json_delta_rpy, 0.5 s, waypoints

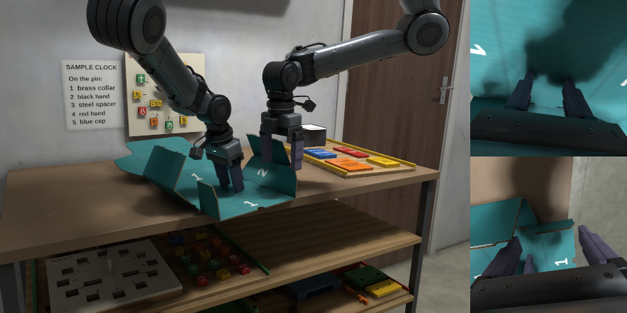R 195 -110 86, 0 -6 -100, -100 -7 0, 92. L 282 -21 18, 2 -29 -96, 100 6 0, 48. Base. Camera -490 515 314, 79 -56 -23, -58 -82 1

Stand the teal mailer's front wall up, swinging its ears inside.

{"right": {"position": {"x": 6.9, "y": -9.1, "z": -38.7}, "rotation": {"roll": 0.1, "pitch": 0.2, "yaw": 0.0}}, "left": {"position": {"x": -7.8, "y": -1.9, "z": -14.1}, "rotation": {"roll": -0.4, "pitch": 0.3, "yaw": 0.1}, "grip": 0.52}, "base": {"forward": -0.1, "left": 0.0, "turn_left": 0.0}}
